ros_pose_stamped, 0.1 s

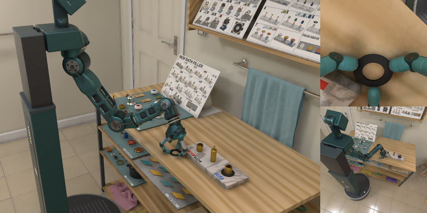R 423 -335 2, 0 0 -100, -14 99 0, 50, tips 0 -34 140, 29 17 138, -29 17 138. Base. Camera -353 -1487 899, 46 78 -42, 86 -51 1
pose: {position: {x: 0.4226, y: -0.3354, z: 0.0024}, orientation: {x: -0.068, y: 0.998, z: 0.000, w: 0.001}}
gripper: {position: 0.0500}
thumb: {thumb_x: 0.0000, thumb_y: -0.0336, thumb_z: 0.1401}
index: {index_x: 0.0286, index_y: 0.0165, index_z: 0.1378}
middle: {middle_x: -0.0288, middle_y: 0.0166, middle_z: 0.1378}
base: {forward: 0.0000, left: 0.0000, turn_left: 0.000}

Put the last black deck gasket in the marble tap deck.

pose: {position: {x: 0.4226, y: -0.3353, z: 0.0005}, orientation: {x: -0.068, y: 0.998, z: 0.001, w: 0.000}}
gripper: {position: 0.0344}
thumb: {thumb_x: 0.0000, thumb_y: -0.0306, thumb_z: 0.1398}
index: {index_x: 0.0227, index_y: 0.0136, index_z: 0.1355}
middle: {middle_x: -0.0230, middle_y: 0.0137, middle_z: 0.1356}
